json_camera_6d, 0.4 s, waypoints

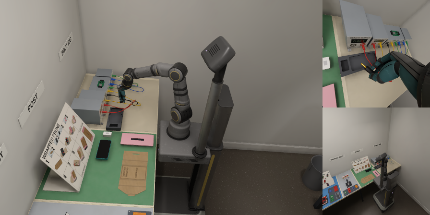R -246 -45 1763, 5 93 36, -55 -27 79, 6, tips 12 28 104, 20 47 106, 5 46 105. Base. Camera 1314, 8 -76 -65
{"arm": {"position": [-0.246, -0.045, 1.763], "rotation": [-0.832, 0.239, -0.500, -0.552, -0.273, 0.788], "gripper": 0.006, "thumb": [0.012, 0.028, 0.104], "index": [0.020, 0.047, 0.106], "middle": [0.005, 0.046, 0.105]}, "base": [0.000, 0.000, 0.000]}

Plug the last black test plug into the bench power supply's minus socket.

{"arm": {"position": [-0.292, -0.001, 1.790], "rotation": [-0.979, -0.079, -0.186, -0.137, -0.418, 0.898], "gripper": 0.000, "thumb": [0.014, 0.042, 0.100], "index": [0.019, 0.041, 0.103], "middle": [0.005, 0.040, 0.102]}, "base": [0.000, 0.000, 0.000]}
